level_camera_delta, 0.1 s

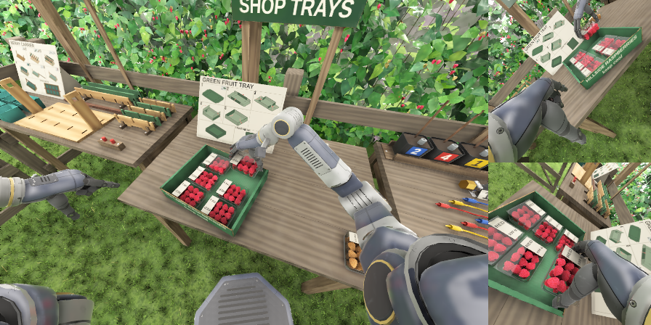R 8 460 404, 0 100 0, -87 0 49, 96, tips 16 -14 122, 21 111 121, 4 108 125, -13 109 121, -28 102 104. L -419 418 225, 9 99 11, -63 14 -77, 72, tips 15 12 123, 15 -105 124, 6 -44 75, -10 -40 67, -22 -39 60. Base. Head -6 49. Camera 580, 0 75 66, 100 0 0

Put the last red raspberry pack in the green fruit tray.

R491500498500498501498t498506501i499496501m501492502r500494502l500501500 L500500500500500500501t500500500i500500500m500500501r500500500l501500499 B500500500 E500500
